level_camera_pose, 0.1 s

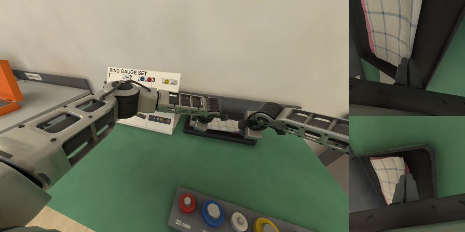R 327 396 407, 12 86 49, -21 50 -84, 2. L 119 398 460, -5 85 53, -31 49 -82, 2. Base. Camera 428, 0 59 81, 100 0 0
R582599352512586549479550416002 L530600365495585553469549418002 B500500500

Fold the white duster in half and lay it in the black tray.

R582599352512586549479550416020 L530600365495585553469549418019
